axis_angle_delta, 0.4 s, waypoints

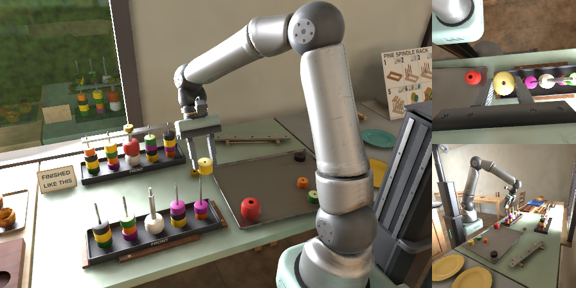R 227 -326 200, 0 50 -87, 100 0 0, 40. Base. Camera 467 358 718, -31 -79 -53, -93 36 1

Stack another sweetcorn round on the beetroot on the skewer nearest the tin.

position: 1.3 -0.2 -0.9; rotation: -0.17 -0.90 -0.40 0.3; gripper: 3.7
